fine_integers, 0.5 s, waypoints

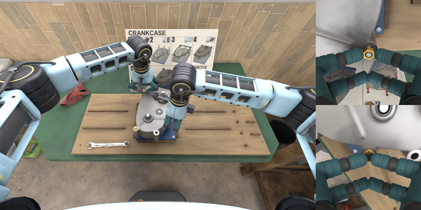R 396 -66 112, 0 0 -100, 92 -39 0, 3, tips 19 -9 109, 19 10 110, -19 5 107, -19 -6 107. L 560 59 105, 8 -1 -100, 8 100 0, 12, tips 19 14 109, 19 -13 109, -19 -7 110, -19 6 110. Base. Head 0 55. Camera 126 -1 606, 57 0 -82, 0 -100 0
39550,-6613,11175,-26167,-17352,17,291,1857,-864,10931,1857,1046,10954,-1857,545,10734,-1857,-613,10723,55958,5880,10490,1262,30547,-64,1177,1858,1447,10936,1857,-1349,10903,-1857,-678,10954,-1857,643,10958,0,0,0,3,9613

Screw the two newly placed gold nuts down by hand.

38539,-4922,11018,-31412,-1258,69,0,1856,-387,10609,1857,337,10499,-1857,221,10498,-1857,-254,10489,54496,4135,10534,18593,24519,-776,0,1858,868,10606,1857,-523,10456,-1857,-179,10459,-1857,130,10423,2,-12,0,18,9609
